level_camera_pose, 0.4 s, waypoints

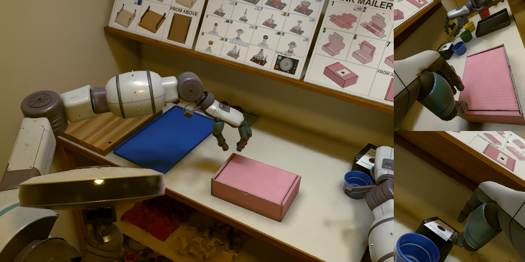R 586 900 1100, 29 69 66, 28 -72 63, 12, tips 21 35 153, 23 81 155, 9 55 93. L 119 886 1185, 13 99 -2, -99 14 9, 25, tips 22 -35 153, 29 -80 155, 6 -81 154. Base. Camera 1852, 0 57 82, 100 0 0
R647725525529569566528428563012t500500500i500500500m500500500 L530722546513599498401514509025t500500500i500500500m500500500 B500500500

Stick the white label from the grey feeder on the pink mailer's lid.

R653736529523569569521428566012 L530721546t500501500
